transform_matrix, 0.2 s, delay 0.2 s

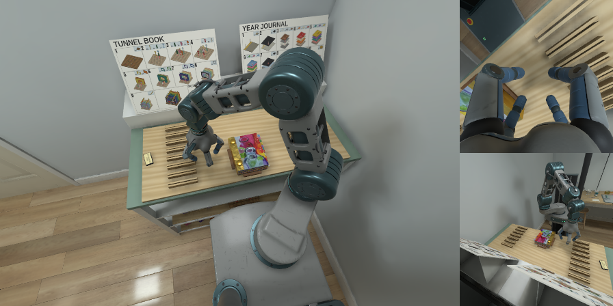R 412 182 98, 0 -1 -100, 98 21 0, 68, tips 0 -43 157, 44 0 157, 0 43 157, -44 0 157. Base. Head -10 58. Camera 8 151 738, 52 -9 -85, -17 -99 0
matrix: -0.212 0.977 -0.002 0.412 0.977 0.212 -0.008 0.182 -0.007 -0.003 -1.000 0.098; gripper: 0.068; thumb: 0.000 -0.043 0.157; index: 0.044 0.000 0.157; middle: 0.000 0.043 0.157; ring: -0.044 0.000 0.157
base: 0.000 0.000 0.000
head: -0.173 1.013

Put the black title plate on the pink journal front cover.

matrix: -0.227 0.974 0.005 0.438 0.974 0.227 -0.005 0.273 -0.006 0.003 -1.000 0.086; index: 0.043 0.000 0.157; ring: -0.044 0.000 0.158
